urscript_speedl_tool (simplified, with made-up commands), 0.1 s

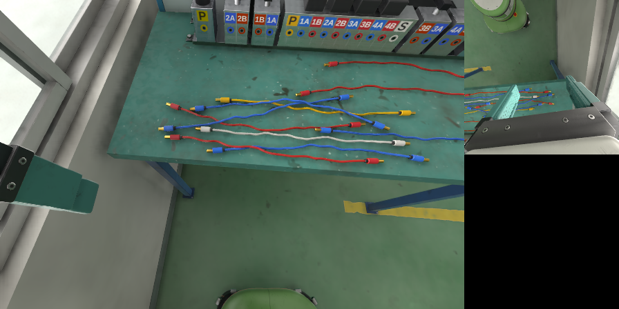R -186 173 33, 0 100 0, -100 0 0, 94. Base. Head 0 67. Camera 539, 0 92 39, 100 0 0

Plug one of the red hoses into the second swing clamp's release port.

speedl(in_tool([0.000, 0.000, 0.000, 0.00, 0.00, 0.00]), a=5)
rq_move(0)
set_base([0.035, -0.020, -0.02])
set_head([0.00, 0.00])
